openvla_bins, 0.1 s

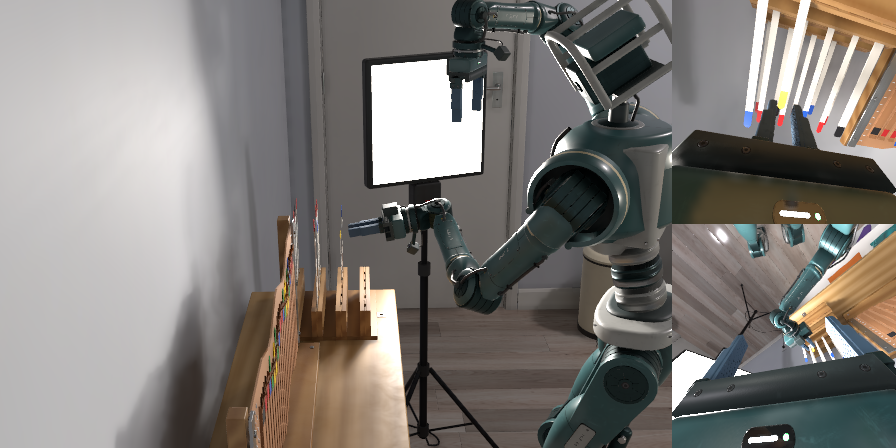R 288 -249 1862, 3 94 35, -49 32 -81, 110. L 42 14 2033, -98 18 7, 0 35 -94, 21. Base. Camera 849, -3 -94 -35

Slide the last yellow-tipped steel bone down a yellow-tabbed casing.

128 128 128 128 128 128 255 123 128 129 128 128 128 48 128 128 128
